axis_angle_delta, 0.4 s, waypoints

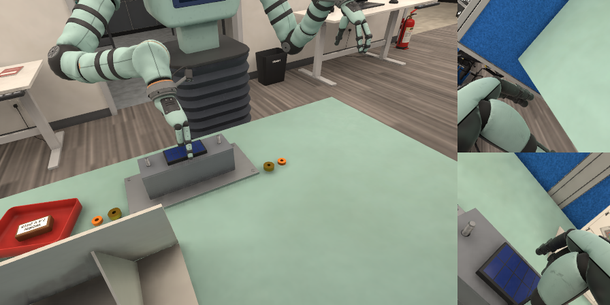R 502 -226 953, 1 -1 -100, 100 0 1, 61, tips 12 -10 103, 13 89 104, 5 37 63. L 413 329 1054, 0 0 -100, -100 0 0, 81, tips 13 10 103, 18 -89 104, 3 -90 105. Base. Camera 1010 -301 1293, -75 27 -60, 40 91 -9

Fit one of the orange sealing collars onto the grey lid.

right position: 1.0 -5.8 1.1; gripper: 3.3; thumb: 0.0 2.0 -1.3; index: -0.1 -1.8 -1.1; middle: 0.0 0.0 0.0
left position: 0.0 0.0 0.0
base: 0.0 0.0 0.0
